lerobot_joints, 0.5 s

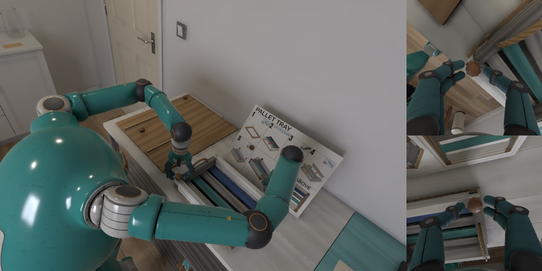R joints 84 71 -53 73 -94 95 -62, 576 -402 907, 0 -1 -100, -14 -99 1, 34, tips 0 -26 145, 12 25 147, -12 25 146. L joints 110 23 -74 102 -89 90 56, 357 -94 908, -1 0 -100, 70 -72 0, 34, tips 0 26 145, 12 -25 146, -12 -25 147. Torso joints 430. Base. Camera -51 -575 1683, 55 51 -66, 74 -67 10
{"right_j1.pos": 83.6, "right_j2.pos": 70.8, "right_j3.pos": -53.5, "right_j4.pos": 72.7, "right_j5.pos": -94.3, "right_j6.pos": 94.8, "right_j7.pos": -61.6, "right_grip.pos": 27, "right_thumb_x.pos": 0.0, "right_thumb_y.pos": -25.9, "right_thumb_z.pos": 145.4, "right_index_x.pos": 11.5, "right_index_y.pos": 25.1, "right_index_z.pos": 146.9, "right_middle_x.pos": -11.5, "right_middle_y.pos": 24.8, "right_middle_z.pos": 146.2, "left_j1.pos": 109.9, "left_j2.pos": 22.8, "left_j3.pos": -73.8, "left_j4.pos": 101.6, "left_j5.pos": -89.2, "left_j6.pos": 89.9, "left_j7.pos": 56.2, "left_grip.pos": 27, "left_thumb_x.pos": 0.0, "left_thumb_y.pos": 25.8, "left_thumb_z.pos": 145.2, "left_index_x.pos": 11.5, "left_index_y.pos": -25.2, "left_index_z.pos": 146.1, "left_middle_x.pos": -11.5, "left_middle_y.pos": -24.7, "left_middle_z.pos": 146.5, "t1.pos": 429.5, "forward.pos": 0.0, "left.pos": 0.0, "turn_left.pos": 0.0}

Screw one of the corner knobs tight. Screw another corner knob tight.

{"right_j1.pos": 83.8, "right_j2.pos": 71.6, "right_j3.pos": -54.3, "right_j4.pos": 73.6, "right_j5.pos": -93.8, "right_j6.pos": 94.1, "right_j7.pos": -122.8, "right_grip.pos": 27, "right_thumb_x.pos": 0.0, "right_thumb_y.pos": -26.0, "right_thumb_z.pos": 145.4, "right_index_x.pos": 11.5, "right_index_y.pos": 25.5, "right_index_z.pos": 146.8, "right_middle_x.pos": -11.5, "right_middle_y.pos": 25.5, "right_middle_z.pos": 146.2, "left_j1.pos": 109.8, "left_j2.pos": 23.3, "left_j3.pos": -73.9, "left_j4.pos": 102.0, "left_j5.pos": -89.1, "left_j6.pos": 89.7, "left_j7.pos": 115.8, "left_grip.pos": 27, "left_thumb_x.pos": 0.0, "left_thumb_y.pos": 25.5, "left_thumb_z.pos": 145.2, "left_index_x.pos": 11.5, "left_index_y.pos": -24.7, "left_index_z.pos": 146.0, "left_middle_x.pos": -11.5, "left_middle_y.pos": -25.0, "left_middle_z.pos": 146.4, "t1.pos": 429.5, "forward.pos": 0.1, "left.pos": 0.0, "turn_left.pos": 0.0}
